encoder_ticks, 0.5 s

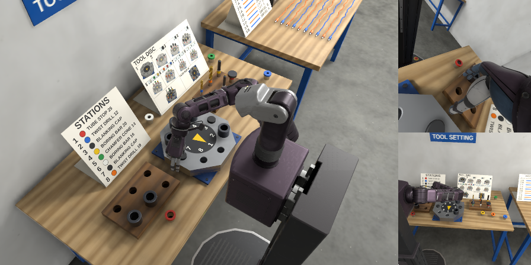R joints 56 47 -73 109 94 -65 -53, 384 -70 928, -1 0 -100, -26 96 0, 73, tips 12 -3 105, 20 82 106, 5 82 105, -9 33 55, -19 33 49. Torso joints 733. Base. Camera -47 472 1997, 33 -52 -79, -84 -54 1
2687,2581,1213,3292,3123,1311,1450,73,12,-3,105,20,82,106,5,82,105,-9,33,55,-19,33,49,733,0,0,2048

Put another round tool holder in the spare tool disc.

2722,2319,1183,3135,3055,1296,1508,73,12,-3,105,20,82,106,5,82,105,-9,34,55,-18,34,49,733,0,0,2048
